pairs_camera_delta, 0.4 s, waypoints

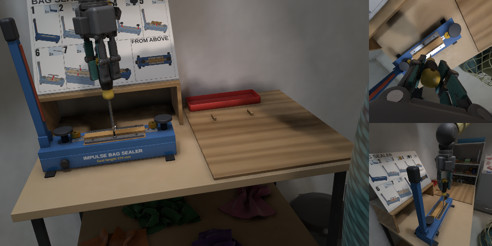R -188 -120 811, 7 91 40, 73 23 -65, 31. Base. Camera 435, -7 -92 -40

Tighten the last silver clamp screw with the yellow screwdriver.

position x=-1 y=-4 z=-1 rotation rx=-0.3 ry=-4.6 rz=-2.7 grip=-31 | base forward=+0 left=+0 turn_left=+0.0
